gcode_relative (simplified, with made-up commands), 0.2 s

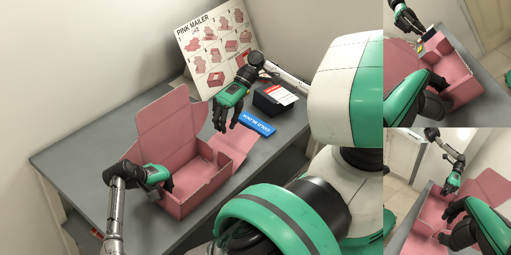R 469 -183 154, -14 24 -96, 5 97 24, 27, tips 15 26 124, 24 68 125, 6 68 126, -10 40 66, -21 39 60. L 456 90 58, 0 -9 -100, -11 99 -9, 3, tips 16 -38 122, 25 -56 124, 6 -56 124, -10 -43 56, -22 -41 51. Base. Camera -145 510 983, 55 -49 -67, -66 -75 0

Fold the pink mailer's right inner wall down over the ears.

T1 G91 G1 X8.0 Y-46.1 Z3.5 A6.0 B-3.3 C1.8 S26.8
T2 G91 G1 X0.0 Y0.0 Z0.0 A0.0 B0.0 C0.0 S0.0
